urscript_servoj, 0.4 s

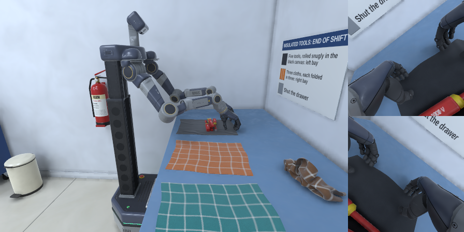R joints 21 48 -59 66 29 -55 28, 641 -86 845, 1 13 -99, 99 13 3, 40, tips 15 19 125, 21 74 125, 4 75 125, -12 75 121, -28 77 109. L joints 12 42 -39 64 21 -59 18, 645 82 845, 1 -14 -99, -99 14 -3, 40, tips 15 -20 124, 21 -74 125, 4 -74 125, -12 -75 121, -28 -77 109. Torso joints 602. Base. Camera 420 -1226 1282, -12 95 -30, 99 11 -4
servoj([0.3751, 0.8302, -1.0344, 1.1434, 0.5145, -0.9642, 0.4823]) # right
rq_move(149) # right
set_thumb([0.015, 0.019, 0.125]) # right
set_index([0.021, 0.074, 0.125]) # right
set_middle([0.004, 0.075, 0.125]) # right
set_ring([-0.012, 0.075, 0.121]) # right
set_little([-0.028, 0.077, 0.109]) # right
servoj([0.2134, 0.7247, -0.6817, 1.1189, 0.3694, -1.0212, 0.3129]) # left
rq_move(150) # left
set_thumb([0.015, -0.020, 0.124]) # left
set_index([0.021, -0.074, 0.125]) # left
set_middle([0.004, -0.074, 0.125]) # left
set_ring([-0.012, -0.075, 0.121]) # left
set_little([-0.028, -0.077, 0.109]) # left
set_torso([0.602])
set_base([0.000, 0.000, 0.0000])

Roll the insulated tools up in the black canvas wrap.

servoj([0.3714, 0.8146, -1.0394, 1.1296, 0.4918, -0.9373, 0.4850]) # right
rq_move(148) # right
set_index([0.022, 0.075, 0.125]) # right
servoj([0.2097, 0.7155, -0.6846, 1.0999, 0.3591, -0.9965, 0.3090]) # left
set_base([0.000, 0.000, 0.0002])
